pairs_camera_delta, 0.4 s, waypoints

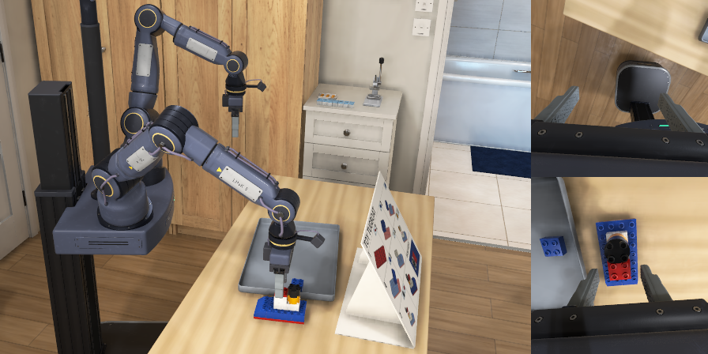R 39 271 1544, -2 91 42, -15 41 -90, 57. L -102 -170 2106, -3 91 42, 2 42 -91, 110. Camera 1798, 2 -91 -42

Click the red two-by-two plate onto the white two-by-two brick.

R: position x=-10 y=-50 z=-20 rotation rx=+0.1 ry=+0.0 rz=-0.1 grip=+3 | L: position x=+0 y=+0 z=+0
